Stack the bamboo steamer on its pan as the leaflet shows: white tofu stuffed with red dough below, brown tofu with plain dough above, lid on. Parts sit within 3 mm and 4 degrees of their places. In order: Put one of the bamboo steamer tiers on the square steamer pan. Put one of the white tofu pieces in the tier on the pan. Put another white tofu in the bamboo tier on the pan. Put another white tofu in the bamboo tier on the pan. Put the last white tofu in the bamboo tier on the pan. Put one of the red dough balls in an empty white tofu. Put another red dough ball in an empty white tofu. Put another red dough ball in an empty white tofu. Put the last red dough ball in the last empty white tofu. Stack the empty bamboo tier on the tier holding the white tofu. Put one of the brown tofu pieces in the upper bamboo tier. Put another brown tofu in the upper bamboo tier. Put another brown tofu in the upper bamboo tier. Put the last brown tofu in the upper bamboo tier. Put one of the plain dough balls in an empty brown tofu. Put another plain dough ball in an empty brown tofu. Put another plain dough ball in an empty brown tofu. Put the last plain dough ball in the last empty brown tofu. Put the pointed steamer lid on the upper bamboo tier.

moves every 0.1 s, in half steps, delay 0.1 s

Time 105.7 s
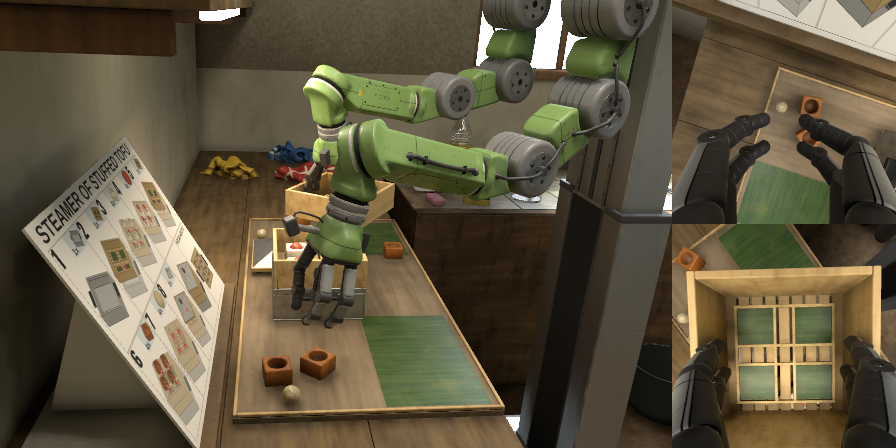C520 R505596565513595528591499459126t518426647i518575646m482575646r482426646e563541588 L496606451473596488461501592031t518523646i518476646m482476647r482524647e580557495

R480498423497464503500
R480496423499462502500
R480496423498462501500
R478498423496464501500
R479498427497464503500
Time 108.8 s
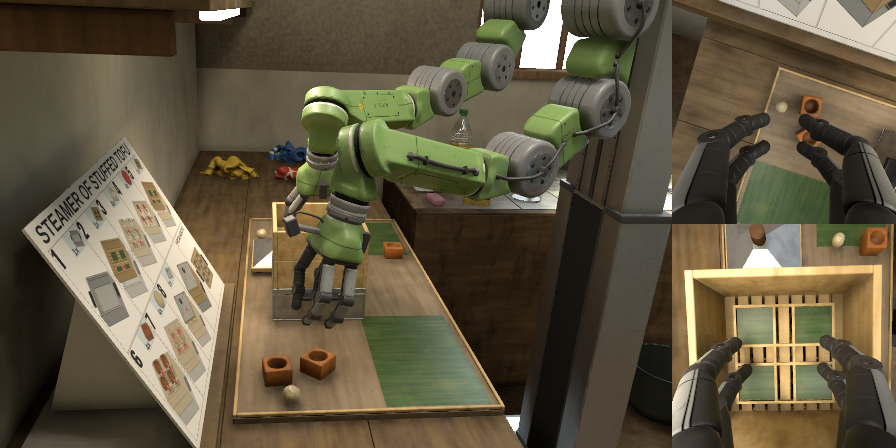C520 R495602533497596529599500511094t518442650i518552650m482552650r482449650e554536567 L496606451473596488461500592031t518523646i518476646m482476647r482524647e580557495

R503498505t500493497
Rm500515497
hold
hold
hold
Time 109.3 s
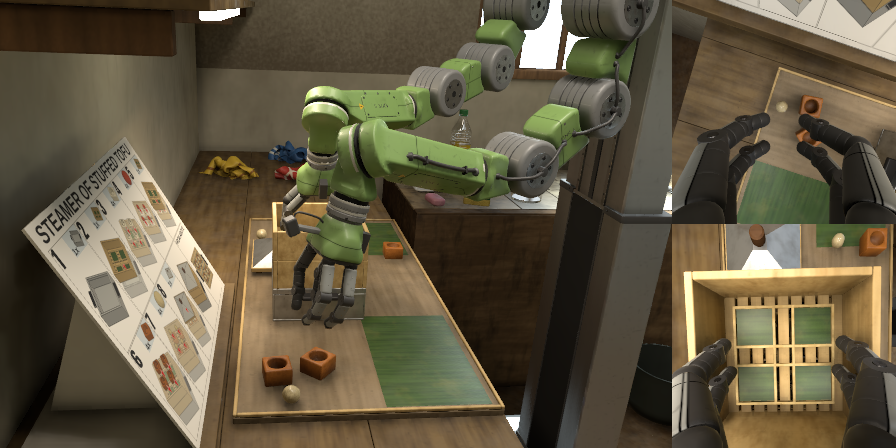C520 R495602533497596529599500511117t518433647i518567647m482566647r482433647e554537567 L496606451473596488461500592031t518523646i518476646m482476647r482524647e580557495

hold
hold
hold
R503480503 L490508511500502500500t500495500i500505500m500506499r500494499
R502458506500498500500 L478520520498506499500t500491500
R497438521500492500500 L461536533495510495500t500496500m500506499
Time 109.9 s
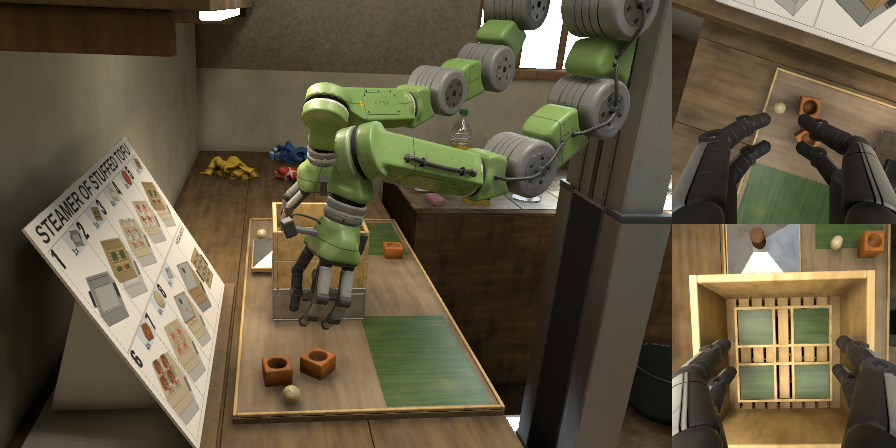C520 R495596534496596529599501512118t518433646i518567647m482567647r482433646e555536567 L492609453474596488464502593021t518517646i518480646m482480646r482519646e578557496

R494428541500484500500 L447548543494514493500t500496500i500505500m500505500r500495500
R490440565502474499500 L440554549492516494500t500498500i500504500m500504500r500496500
R488462582502466499500 L442554548493516496500t501500500i500501500m500500501r500500501
R486486590502464499500 L454542539493512498500t500493497i500511496m500510496r500490496
R487502592502464499500 L470526528496508499500t500499500i500502500m500502500r500498500
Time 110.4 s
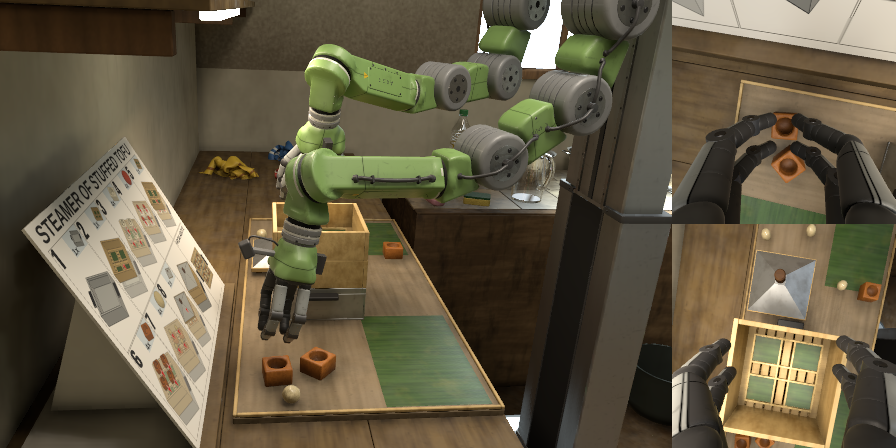C520 R491585550488596527593501536118t518433646i518567647m482567647r482433646e560536580 L478622463478597486475509597014t519515646i518485646m482485646r482515646e565554497

R487514592502464499500 L486512516498506501500t500495498i500507497m500508497r500492497
R486518590502462499500 Lt500490496i500514494m500515494r500485494
R486520588502462499500 Lt500499500i500501500m500502500r500498500
R486522588502464499500 Lt500505503i500494503m500493503r500507503
R484522591502464499500 Li500491504m500492503
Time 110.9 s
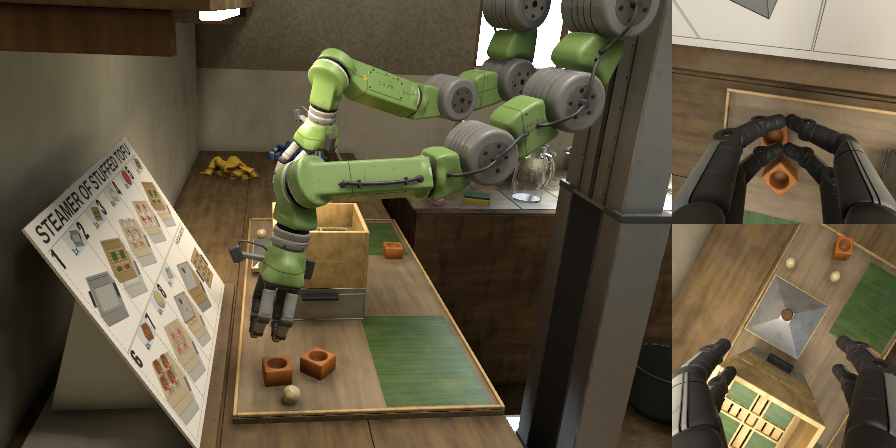C520 R487590574480596522575500566118t518433646i518567647m482567647r482433646e568544595 L476624465478596485478510597003t518511645i518492644m482491645r482509645e563553498

R484524591500464500500
R486522590501464502500
R486522588501464502500
R486524588502464499500 L502498501
R486528588502464499500
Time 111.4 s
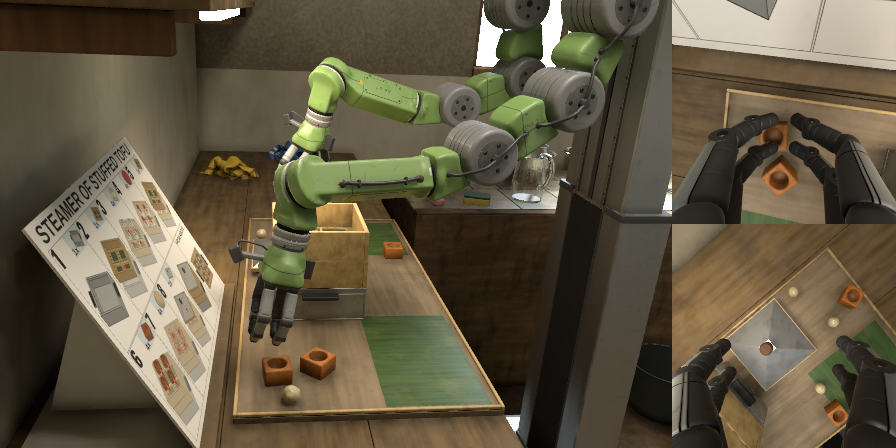C520 R482597599474596514547500588118t518433646i518567647m482567647r482433646e573549606 L476624465478596485478510597013t518514647i518486646m482486646r482514646e563553498

R486530588501464502500
R487532586501466502500
R489528569501472502500
R492520550500480500500
R498508525
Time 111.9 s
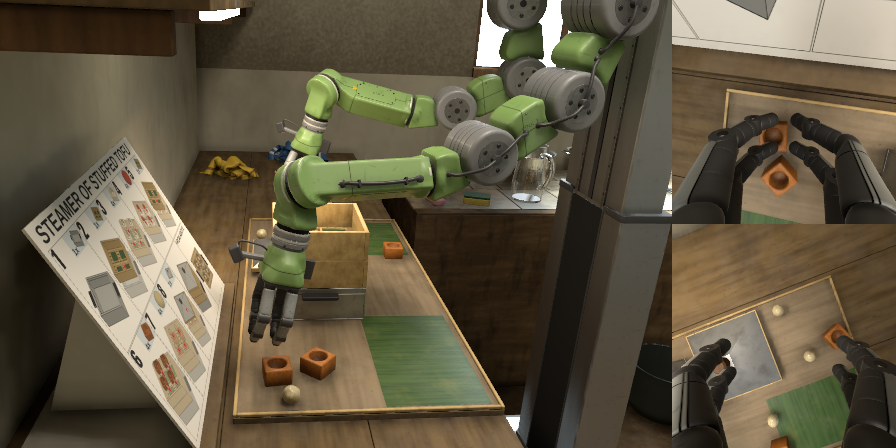C520 R478605618471596506520500598118t518433646i518567647m482567647r482433646e573552613 L476624466478596485478510597013t518514647i518486646m482486646r482514646e563553498

R502502508
R502498499501500502500
hold
L502502499
L504522499
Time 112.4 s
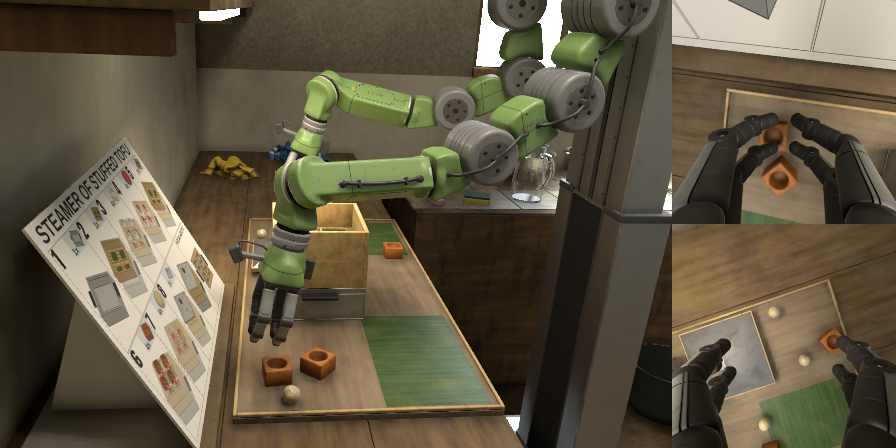C520 R478605619471595506519500598118t518433646i518567647m482567647r482433646e573552613 L476625465478596485478510597013t518514647i518486646m482486646r482514646e563553498

L504542499499498498500
L504546501
L502534501
L502520501
hold
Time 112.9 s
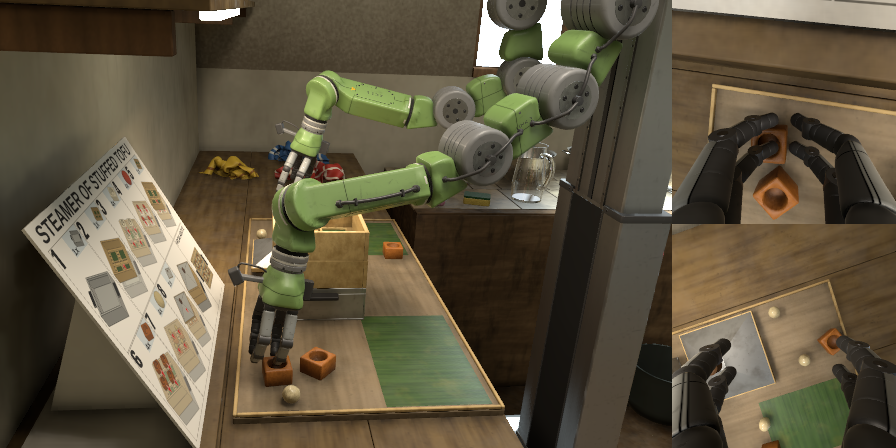C520 R478605619471595506519500598118t518433646i518567647m482567647r482433646e573552613 L477635465479597485477510597013t518514647i518486646m482486646r482514646e561553497

hold
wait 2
L502498499
Lt500494500i500504500m500504500r500495500
hold
Lt500494500i500505500m500504500
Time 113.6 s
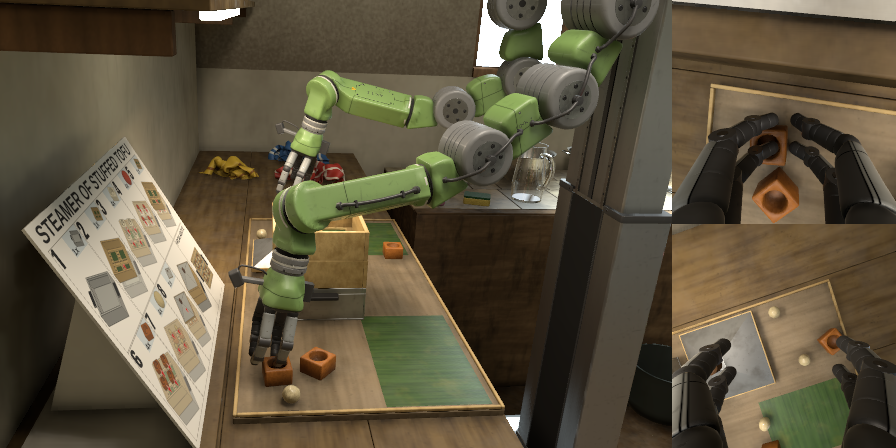C520 R478605619471595506519500598118t518433646i518567647m482567647r482433646e573552613 L476634465479597485477510597009t518512647i518487646m482487646r482512647e561553497

Lt500494500i500505500m500504500r500495500
Li500505500m500505500r500499500
Li500505500m500499500
L502492501t500498498i500503498m500503498r500496498
L502482501t500497498i500503498m500504498r500495498
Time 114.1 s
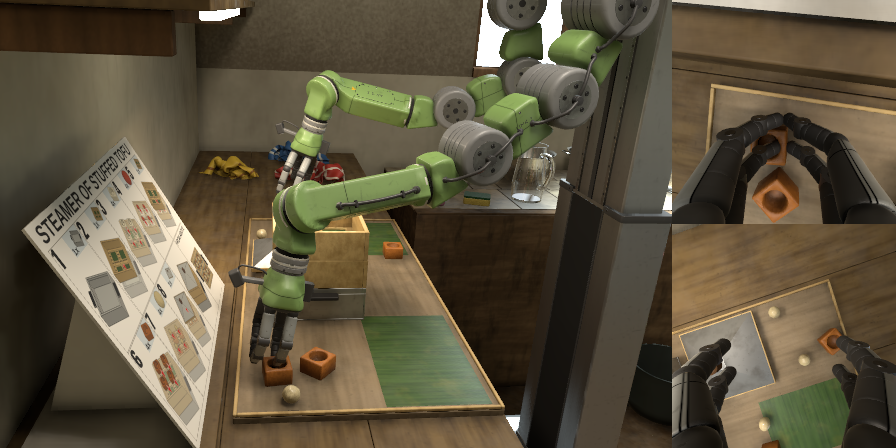C520 R478605619471595506519500598118t518433646i518567647m482567647r482433646e573552613 L477634465479597485477510597000t519506647i518492647m482489647r482510647e561553497

L506464507t500496498i500503498m500505498r500494498
L511448520500502500500m500505499
L516436537
L522430554500504500500
L527426565i500504499
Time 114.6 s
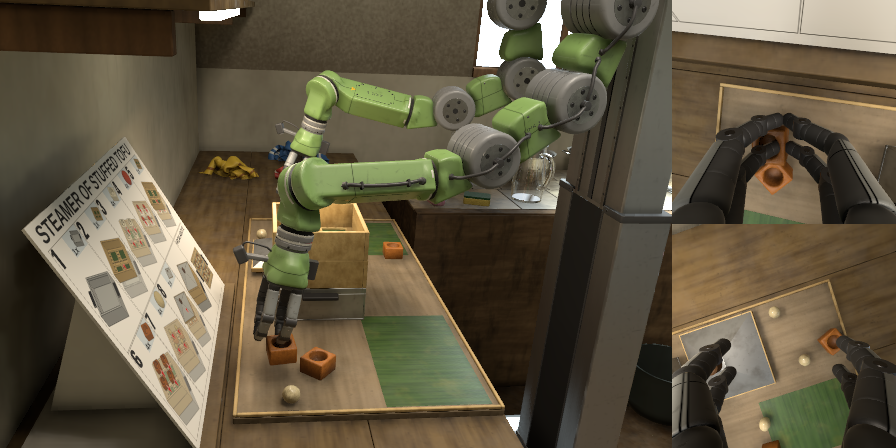C520 R478605619471595506520500598118t518433646i518567647m482567647r482433646e573552613 L480620473478596485479510597000t519505646i518492646m482490647r482509647e568555502

L528424569499504498500m500505498
L528424569499504498500
L528426569
L528426569501504498500
L529428571501504498500
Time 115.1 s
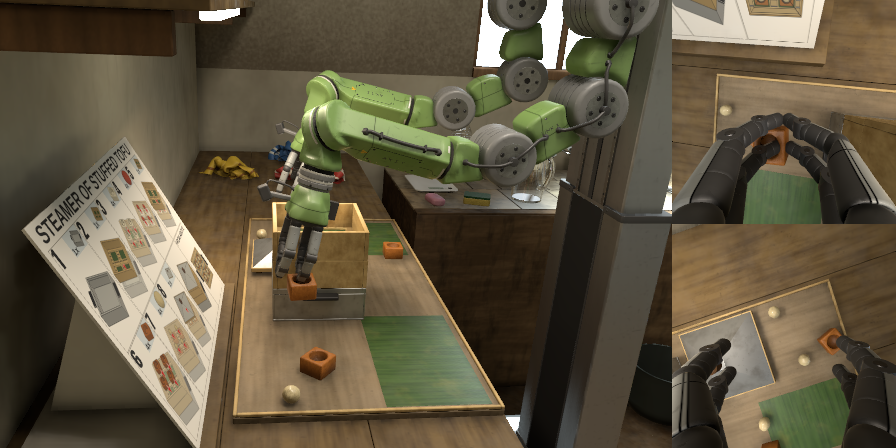C520 R478605619471596506520500598118t518433646i518567647m482567647r482433646e573552613 L486601489477596485482510598000t519505647i518492647m482490647r482509647e577555509

L530430575499504498500
L530432575499504498500
L531444579502504499500
L534464584502506499500
L535484586
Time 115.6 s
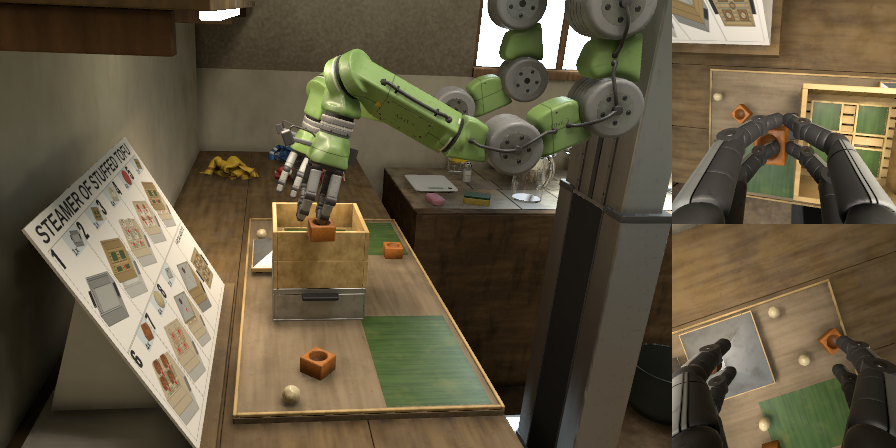C520 R478605619471596506519500598118t518433646i518567647m482567647r482433646e573552613 L494585510476596487486510598000t519505647i518492647m482490647r482509647e582552516

L534500584499504498500t500498499i500503498
L531524571499504498500
L521552548
L511562526502502499500i500503499
L506554509
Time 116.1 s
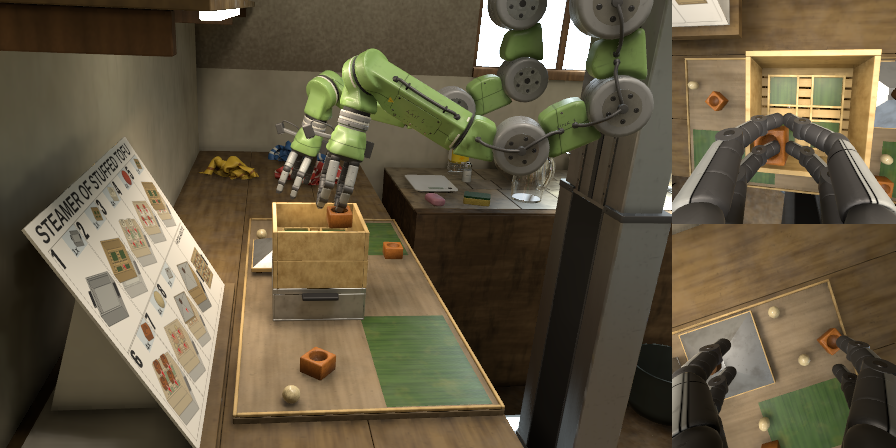C520 R478605620471595506519500598118t518433646i518567647m482567647r482433646e573552613 L501593529477596487489511599000t519505647i518492646m482490647r482509647e588556520

L504536501
hold
L502502499t500497499i500504499
L502498499
hold
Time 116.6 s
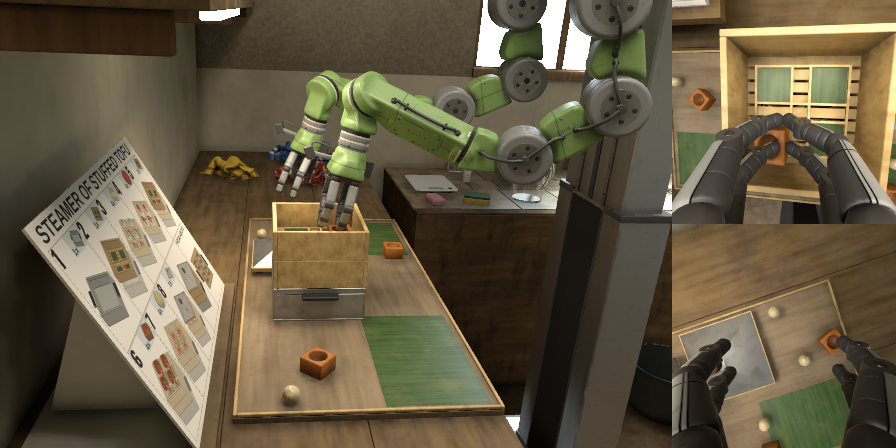C520 R478605619471595506519500598118t518433646i518567647m482567647r482433646e573552613 L502598529477596488490510599000t519505647i518492646m482490647r482509647e589558519

hold
L501502496
L502504493499498498500
L503508495
L502508499t500498499
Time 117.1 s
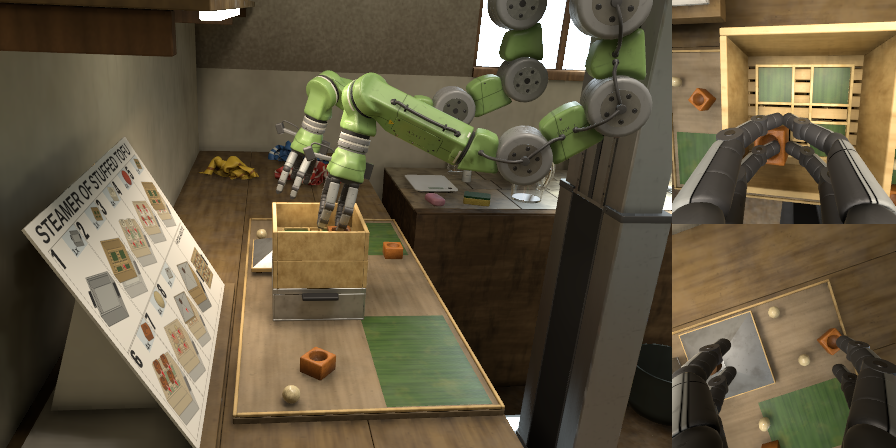C520 R478605619471595506519500598118t518433646i518567647m482567647r482433646e573552613 L502599528477597487489510599000t519505647i518492647m482490647r482509647e589558519

L502508501
L503508503
hold
hold
hold
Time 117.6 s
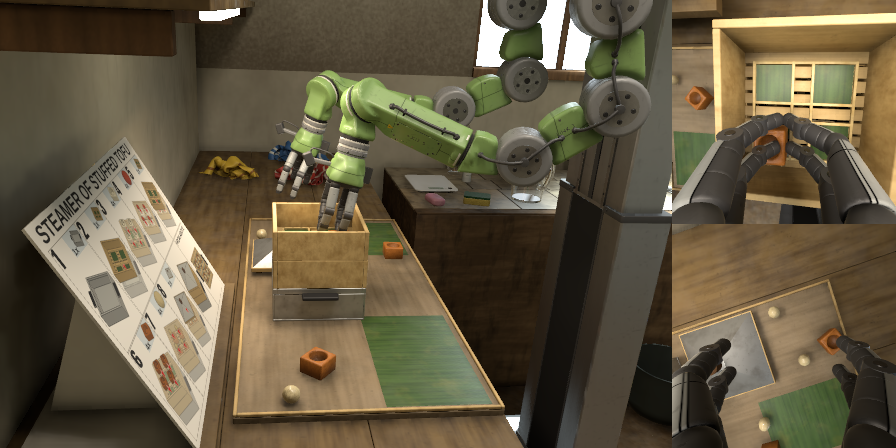C520 R478605619471595506519500598118t518433646i518567647m482567647r482433646e573552613 L502601529477597487489510599000t519505647i518492647m482490647r482509647e589559519

Lt500499499i500502499m500504499r500496499
Lt500503499i500499499m500501499r500500499
Lt500507500i500495500m500497500r500504500
Lt500508500i500494500m500496500r500505500
Lm500496500r500505500
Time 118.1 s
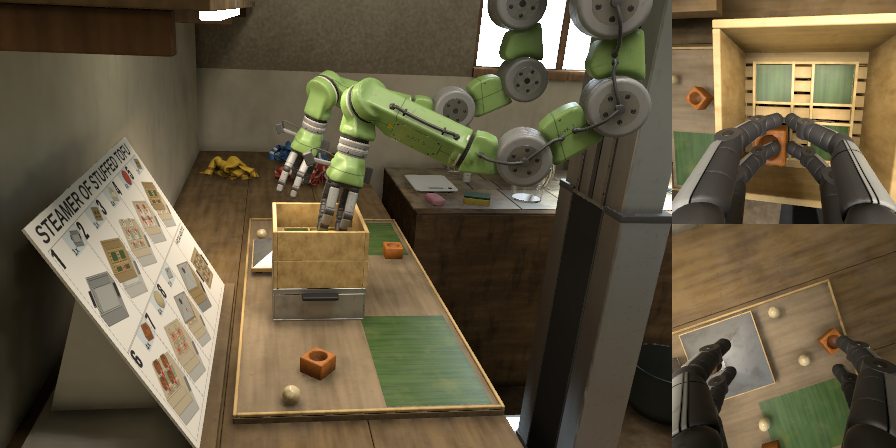C520 R478605619471595506519500598118t518433646i518567647m482567647r482433646e573552613 L502601529477597487489510599009t518512646i518488646m482487647r482513647e589559519

Lr500503500
Lr500501500
hold
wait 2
Rt500507500i500495500m500495500r500506500 L502482499
Rt500513500i500489500m500489500r500512500 L501462498500498500500
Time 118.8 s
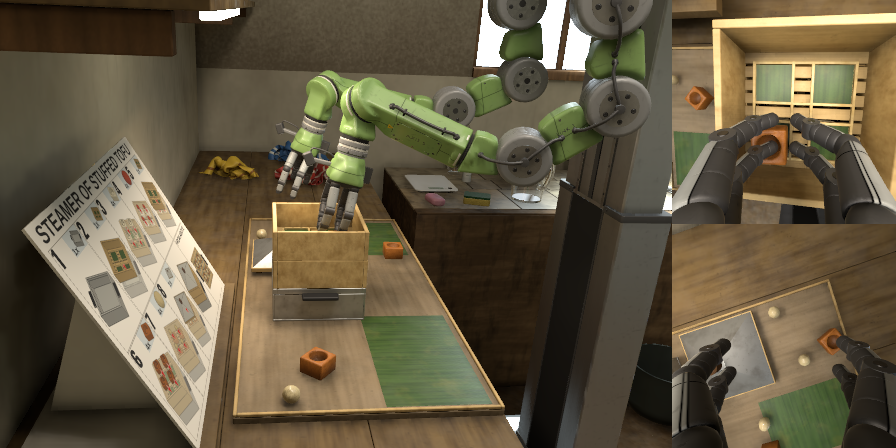C520 R478605619471595506519500598116t518434647i518566647m482566647r482434646e573552613 L502599529477597487489510599012t518514646i518486646m482486647r482514647e589558519

Rt500512500i500489500m500488500r500512500 L501438487500494500500
Rt500508500i500489500m500489500r500512500 L500422475500490500500
Rt500504500i500489500m500488500r500512500 L496430453501480498500
Rt500503500i500489500m500488500r500512500 L495448433501470496500
Rt500505500i500489500m500488500r500512500 L494468423501464496500
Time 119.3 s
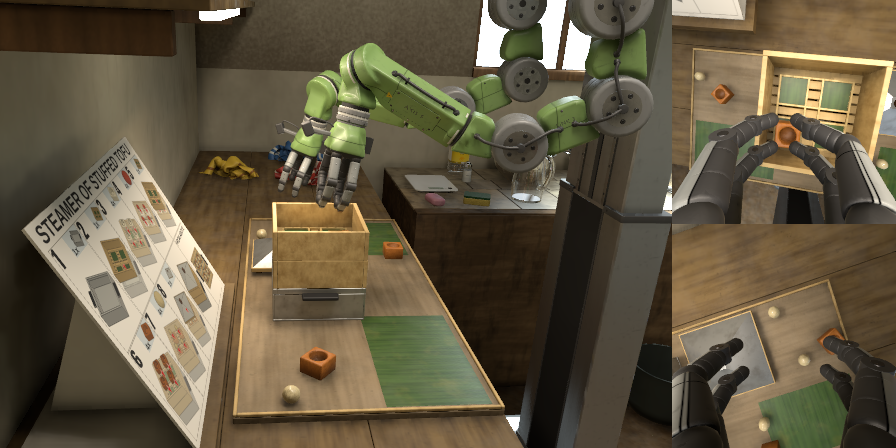C520 R478605619471595506519500598083t518448647i518547647m482546647r482455646e573552613 L500582517481597484471510595012t518514646i518486646m482486647r482514647e584551518

Rt500507500i500488500m500488500r500512500 L494488421501464496500
Rt500509500i500488500m500488500r500512500 L494506421501464496500
Rt500509500i500488500m500488500r500512500 L495520425501464498500
Rt500509500i500488500m500488500r500512500 L496544429501466498500
Rt500510500i500488500m500488500r500512500 L495566433501470498500
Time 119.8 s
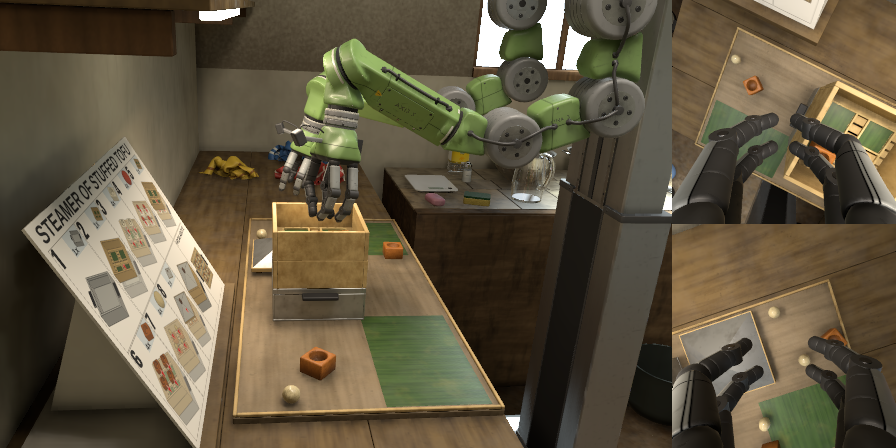C520 R478605619471595506519500598053t518461647i518530647m482529647r482472647e573552613 L499589496491598482442509581012t518514646i518486646m482486647r482514647e578550512

Rt500512500i500487500m500487500r500512500 L497580439499472498500
Rt500512500i500487500m500488500r500512500 L496588445499474498500
Rt500512500i500494500m500494500r500505500 L497590447500476500500
Rt500512500i500494500m500495500r500505500 L497588449502478501500
Rt500509500i500498500m500499500r500501500 L498586451502478501500
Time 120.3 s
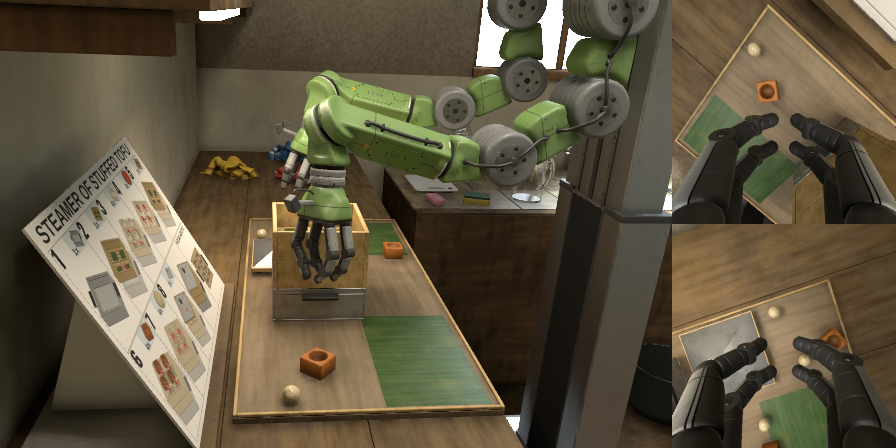C520 R478605619471595506519500598024t518478647i518518647m482517647r482483647e573552613 L497610482497598482426510566012t518514646i518486646m482486647r482514647e575557507

Rt500508497i500484495m500485495r500515495 L499584455500480500500
Rt500502500i500498500m500499500r500502500 L499568465501484502500
Rt500504499i500495498m500495498r500505498 L499546480501490502500
Rt500512496i500486493m500486493r500513494 L500522492
Rt500501501i500504501m500504501r500496501 L502506499499500502500
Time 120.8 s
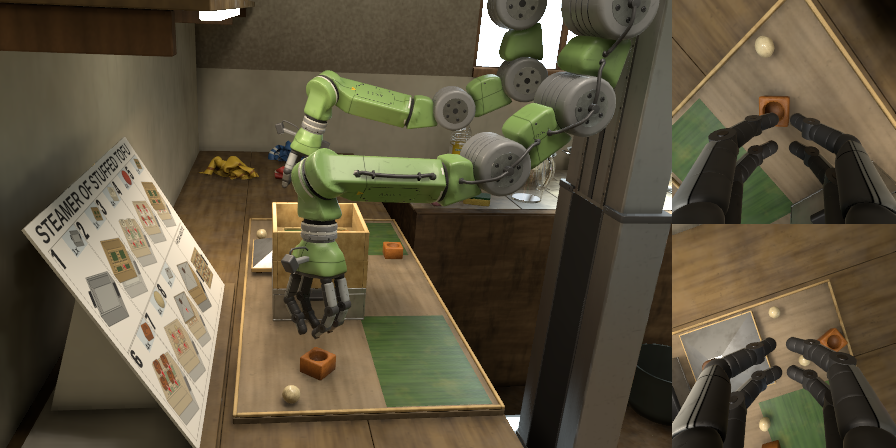C520 R478605619471595506519500598000t518491644i518504643m482506643r482494643e573552613 L497626474500599483418510556012t518514646i518486646m482486647r482514647e571559503

hold
Rm500508503
L502498501
hold
R501500498
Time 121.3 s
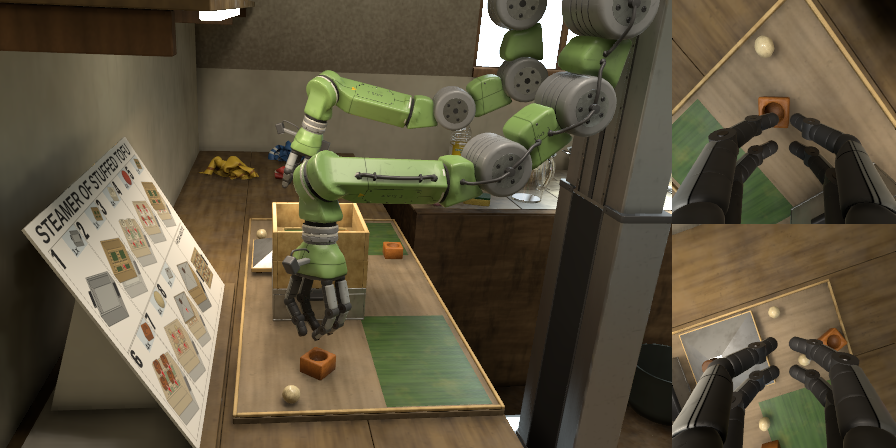C520 R478605619471595506519500598012t518486647i518514646m482514646r482486646e573552613 L497626474500598482418510556012t518514646i518486646m482486647r482514647e572559504

R501500498
hold
hold
L502522501
L502544501
L500544500
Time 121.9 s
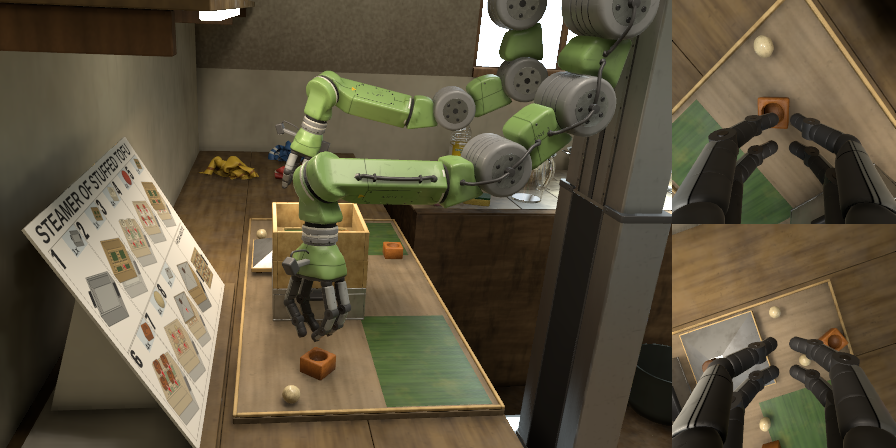C520 R478605619471595506519500598013t518486647i518514646m482514646r482486646e573552613 L497630475500598482418510556012t518514646i518486646m482486647r482514647e572560504

L502534499500500500500
L502518499
hold
hold
L502498501
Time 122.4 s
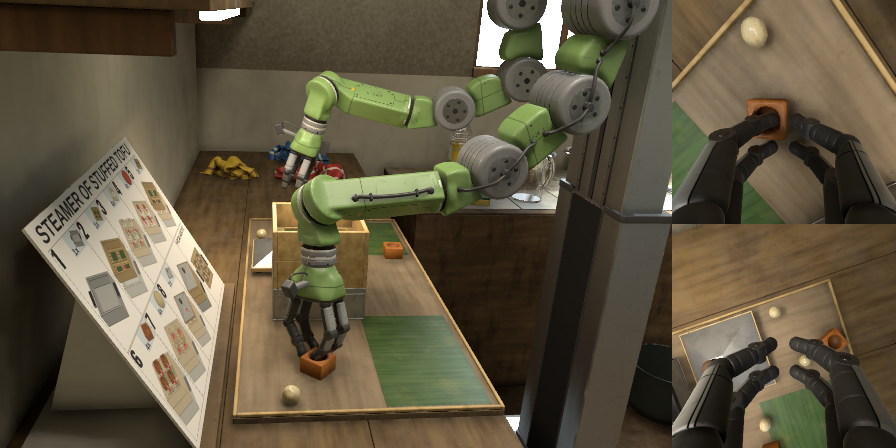C520 R478605619471595506519500598013t518486647i518514646m482514646r482486646e573552613 L497636474500598482418510556012t518514646i518486646m482486647r482514647e571560503

hold
hold
Lt500495500i500505500m500505500r500495500
hold
Lt500495500m500505500r500495500
Lt500495500i500505500m500506500r500494500
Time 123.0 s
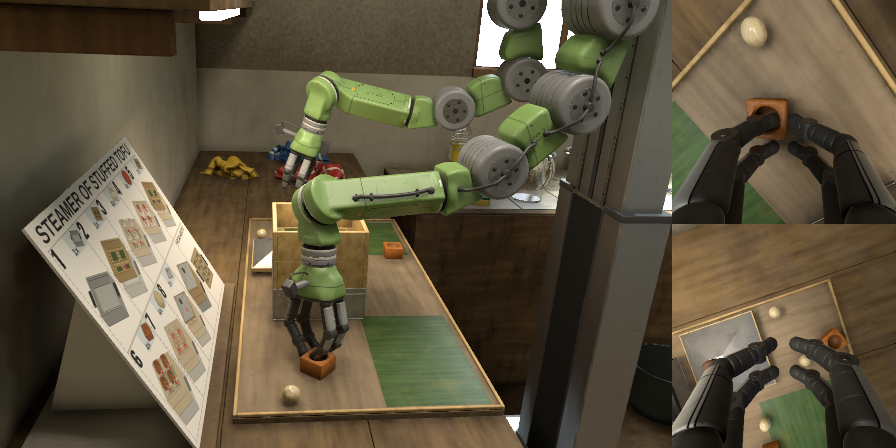C520 R478605619471595506519500598013t518486647i518514646m482514646r482486646e573552613 L497636474500598482418510556005t518510647i518489647m482490647r482510647e571560503

Lt500501500i500500499m500505500r500494500
Lt500498499i500503499m500502499r500498499
Lt500497498i500505498m500502498r500498498
Lt500496499m500503498r500498498
L502492501
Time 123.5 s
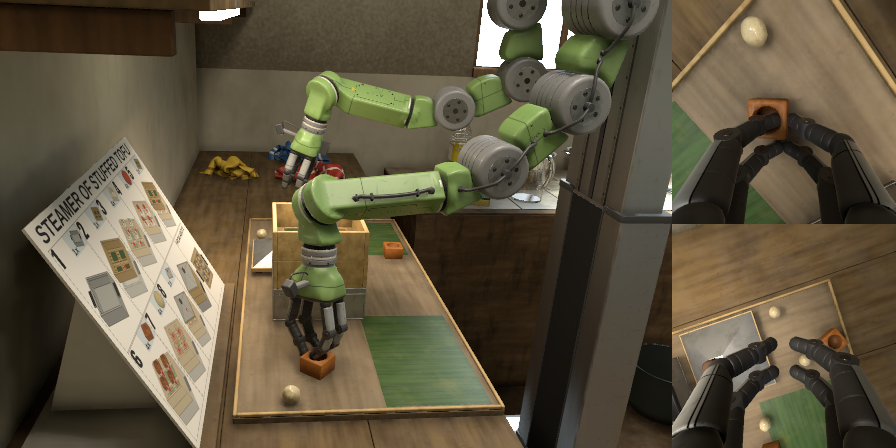C520 R478605619471595506519500598013t518486647i518514646m482514646r482486646e573552613 L497636474500598482418510556003t518509647i518490647m482493646r482507646e571560503

L502482501
L500468508500504500500
L501452518500508500500
L497436530500514500500
L498424542499520498500
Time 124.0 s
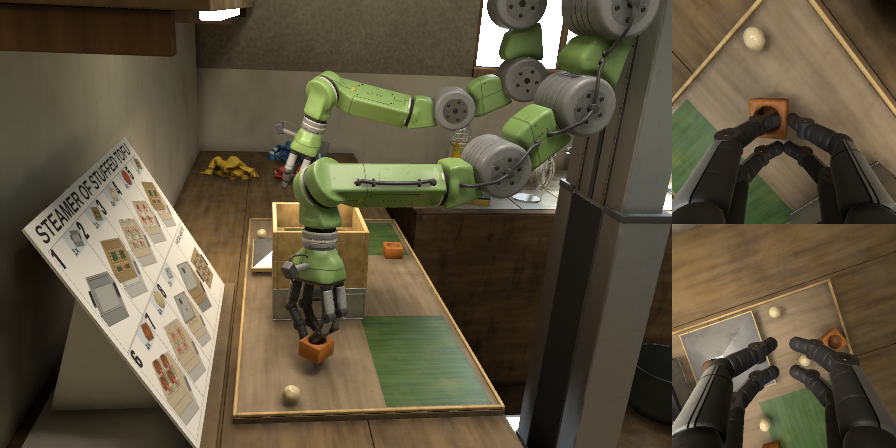C520 R478605619471595506519500598013t518486647i518514646m482514646r482486646e573552613 L496624479498598482423510563003t519509647i518490647m482493646r482507646e573560505

L496416549499522498500
L496412549500522500500
L497412550500524500500
L497414550499524498500
R502498499 L496416555501526498500
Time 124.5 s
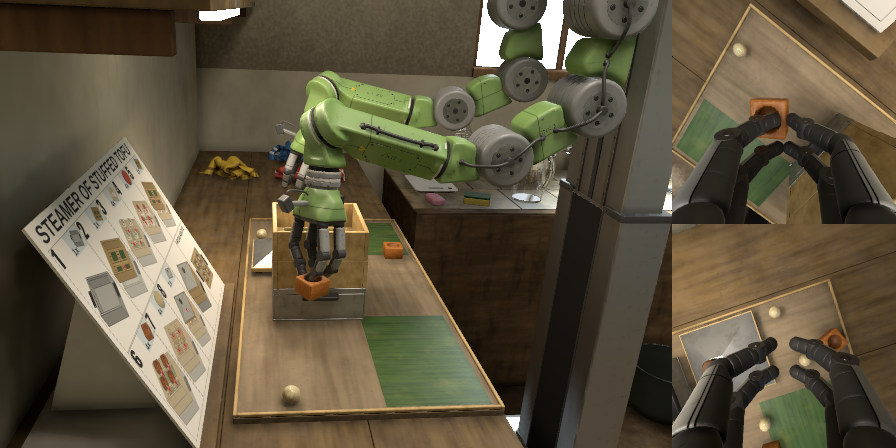C520 R478605619471596506519500598013t518486647i518514646m482514646r482486646e573552613 L495603492494598482437510577003t519509647i518490647m482493646r482507646e574555510

L493422560501528498500
L494434566499530498500
L493446570499532498500
L494462572499534498500
L494476574502534499500
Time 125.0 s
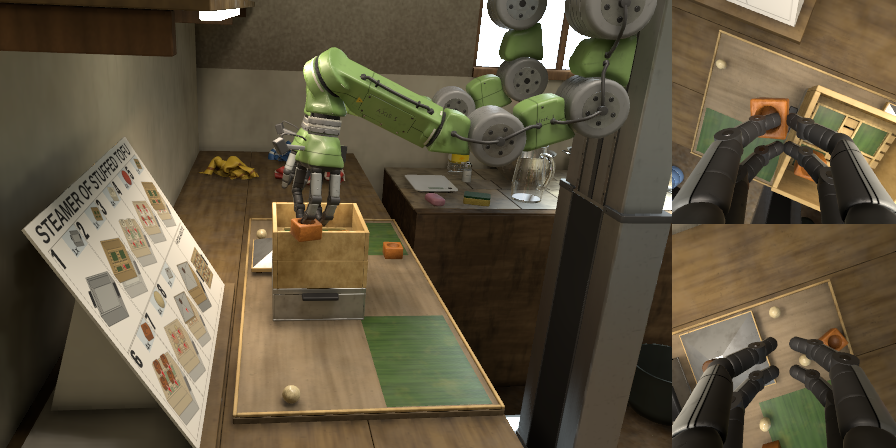C520 R478605619471595506519500598013t518486647i518514646m482514646r482486646e573552613 L492586510490598484462511592003t519509647i518490647m482493646r482507646e572548516

L494492572502534499500
L493508570500534500500
L496530557500528500500
L497550538502518501500
L501558518502508501500
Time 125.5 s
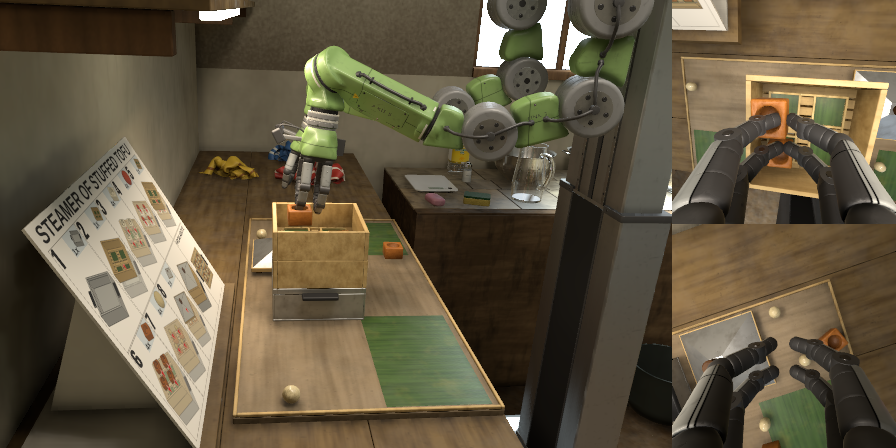C520 R478605619471595506519500598013t518486647i518514646m482514646r482486646e573552613 L490593527487598488489510599003t518509647i518490647m482493646r482507646e572550521

L503552505
L504534499
L501514498
hold
hold
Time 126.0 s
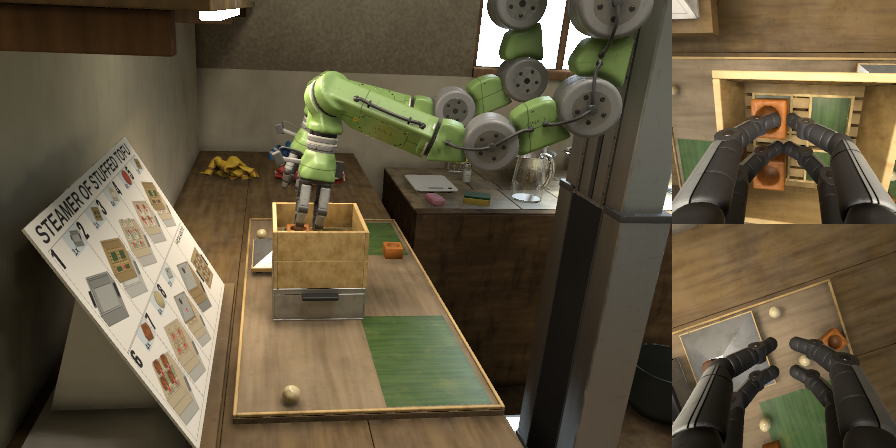C520 R478605619471595506519500598013t518486647i518514646m482514646r482486646e573552613 L490600528487598489489510599003t519509647i518490647m482493646r482507646e573553521

hold
L505502497500502500500
L505504495
L505508495
L503510497
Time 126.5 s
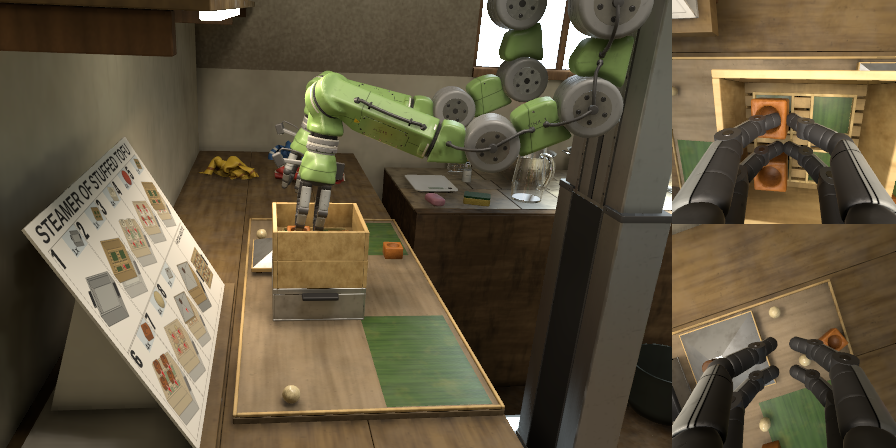C520 R478605619471595506519500598013t518486647i518514646m482514646r482486646e573552613 L491601527486598489490510599003t519509647i518490647m482493646r482507646e574554521

L502510501
L501506504
hold
hold
hold
Lt500499499i500502499m500501499r500499499
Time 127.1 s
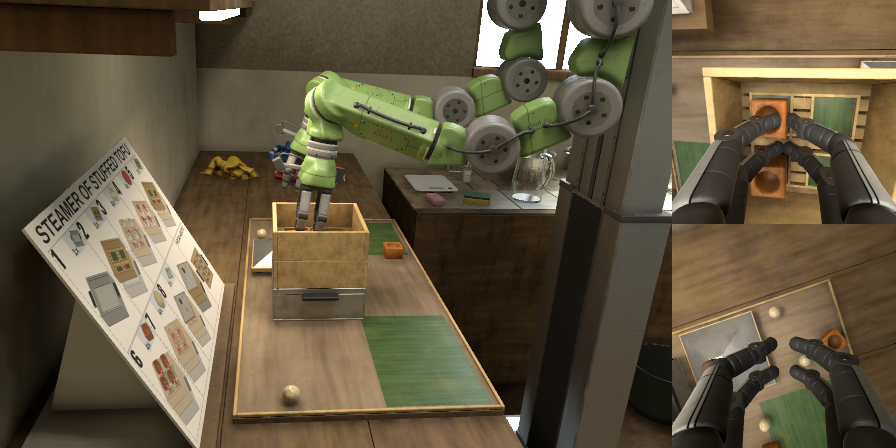C520 R478605619471595506519500598013t518486647i518514646m482514646r482486646e573552613 L491603528487598489490510599003t518509647i518490647m482493646r482507646e574554521

Lt500499500i500501500m500501500r500499500
Lt500501500i500499500m500499500r500501500
Lt500502500i500498500m500498500r500502500
Lt500503500i500497500m500497500r500503500
Lt500503500i500497500m500497500r500503500
Lt500504500i500497500m500495500r500505500
